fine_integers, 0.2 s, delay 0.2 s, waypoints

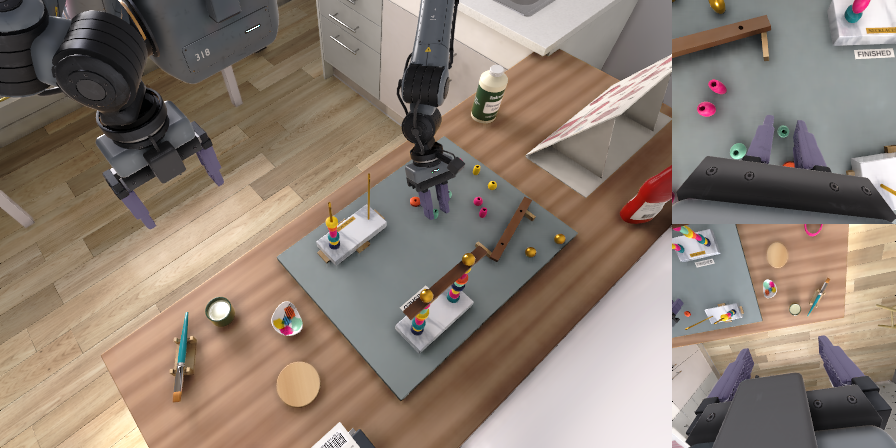R 530 -313 432, 0 0 -100, 0 -100 0, 94. L 625 149 47, 48 -13 -87, -27 -96 0, 30. Base. Camera 949 -357 894, -44 31 -84, 64 77 -6
53036,-31322,43181,31412,5,11,9400,62450,14914,4658,29460,-3983,7817,2981,0,0,0

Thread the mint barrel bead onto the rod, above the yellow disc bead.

53036,-31328,43188,31411,6,11,9400,62450,14914,3458,29350,-4074,7823,1281,-4,50,1
